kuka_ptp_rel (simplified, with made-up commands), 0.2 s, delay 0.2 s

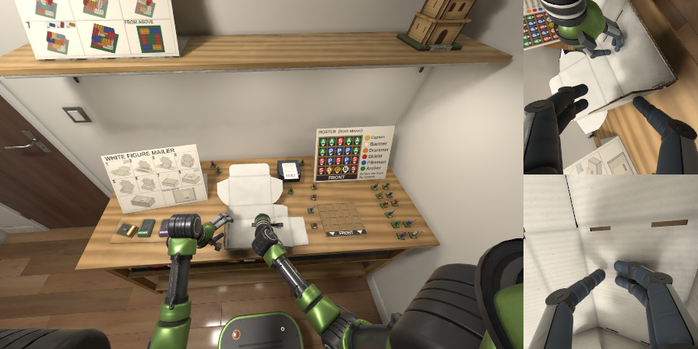R joints -31 -5 93 -47 -40 -124, 521 -48 22, 36 -1 -93, -93 2 -36, 12, tips 0 -16 145, 12 13 146, -12 13 146. L joints -5 -9 121 5 -105 -40, 472 108 146, 51 -54 -67, -46 49 -75, 63, tips 0 40 145, 12 -40 147, -12 -40 147. Torso joints 712. Base. Head -5 50. Camera 107 -7 894, 64 -6 -76, -10 -100 0

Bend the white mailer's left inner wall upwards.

R: GRIP(27.9)
R: SET_index({index_x 0.0, index_y 1.5, index_z -0.3})
L: PTP_REL {A1 5.87, A2 -0.40, A3 -0.14, A4 0.90, A5 1.29, A6 -5.64}
L: GRIP(62.2)
